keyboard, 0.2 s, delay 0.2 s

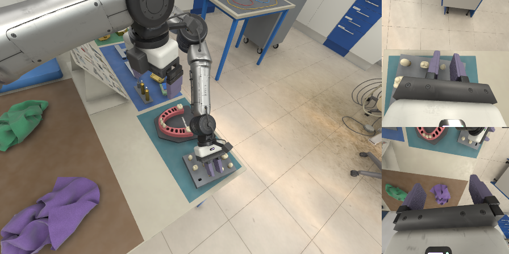R -43 276 318, 9 99 7, 80 -3 -60, 94. L 168 594 228, 35 59 -73, -90 0 -43, 25. Base. Camera 676, 11 82 57, 99 -13 0

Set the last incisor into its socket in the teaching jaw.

L> f9 x25
